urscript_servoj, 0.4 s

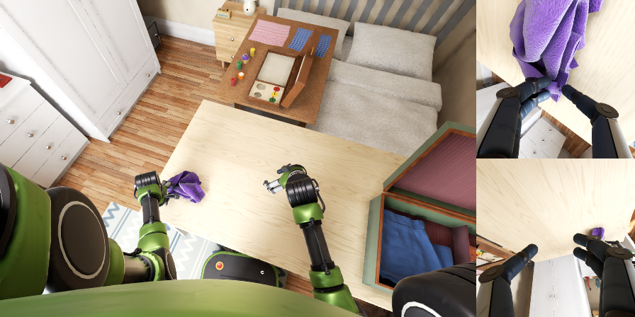R joints -19 -18 117 -20 -54 -111, 448 -79 234, 27 42 -87, -84 55 0, 52, tips 0 -35 145, 12 34 147, -12 34 146. L joints 29 -7 79 -5 -81 -28, 403 370 40, 50 0 -86, -86 0 -50, 15, tips 0 18 145, 12 -15 147, -12 -15 146. Torso joints 842. Base. Head 8 62. Camera 96 10 1029, 46 7 -88, 14 -99 0
servoj([-0.3376, -0.3198, 2.0354, -0.3483, -0.9401, -1.9378]) # right
rq_move(149) # right
set_thumb([0.000, -0.035, 0.145]) # right
set_index([0.012, 0.034, 0.147]) # right
set_middle([-0.012, 0.034, 0.146]) # right
servoj([0.5042, -0.1151, 1.3808, -0.0825, -1.4168, -0.4891]) # left
rq_move(225) # left
set_thumb([0.000, 0.018, 0.145]) # left
set_index([0.012, -0.015, 0.147]) # left
set_middle([-0.012, -0.015, 0.146]) # left
set_torso([0.842])
set_base([0.000, 0.000, 0.0000])
set_head([0.1413, 1.0829])

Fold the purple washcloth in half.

rq_move(148) # right
set_thumb([0.000, -0.036, 0.145]) # right
rq_move(252) # left
set_thumb([0.000, 0.011, 0.145]) # left
set_index([0.012, -0.006, 0.147]) # left
set_middle([-0.012, -0.007, 0.147]) # left
set_base([0.000, 0.000, 0.0001])
